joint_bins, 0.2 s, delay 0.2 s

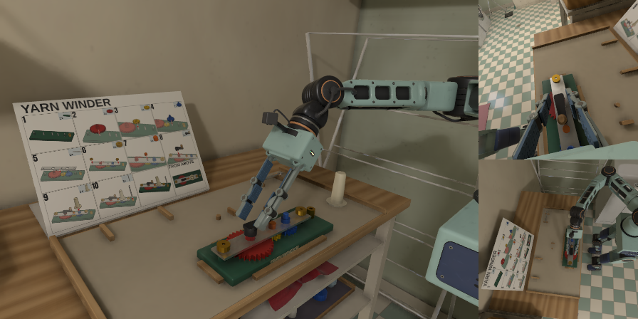R joints 63 96 86 127 103 -56 -32, 400 181 102, -1 64 -77, 100 2 0, 38. Torso joints 422. Base. Camera -2 589 416, 70 -63 -34, -66 -75 4

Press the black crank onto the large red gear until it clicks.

127 128 128 127 128 128 128 24 128 128 128 128
